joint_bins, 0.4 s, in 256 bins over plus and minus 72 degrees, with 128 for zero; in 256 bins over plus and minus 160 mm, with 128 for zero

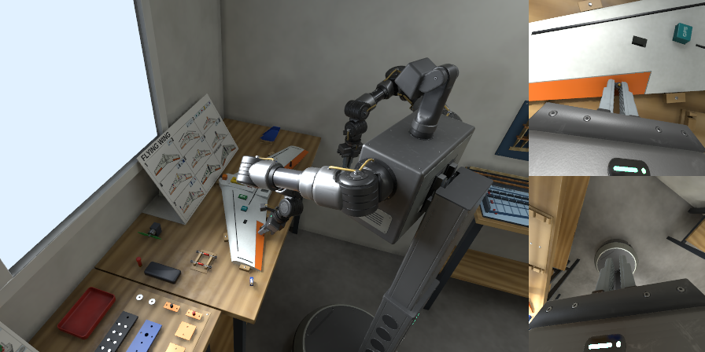R joints 95 43 -118 126 -68 -11 11, 403 -285 171, 0 0 -100, -37 -93 0, 12. L joints 74 9 -130 103 -75 -51 43, 466 203 28, 47 25 -84, 47 -89 0, 11. Torso joints 913. Base. Camera -221 922 1116, 54 -56 -62, -70 -72 4

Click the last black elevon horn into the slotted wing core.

128 128 128 127 128 128 128 27 128 128 128 128 129 128 127 0 128 128 128 128
